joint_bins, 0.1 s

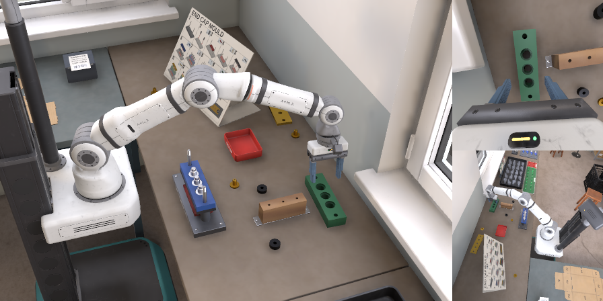R joints 18 52 56 -10 70 79, 725 -250 839, -2 -17 -99, -100 6 1, 72. Torso joints 353. Base. Camera 69 -1370 2015, 22 73 -65, 96 -29 0

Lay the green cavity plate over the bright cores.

128 129 130 128 125 129 166 128 128 128 128
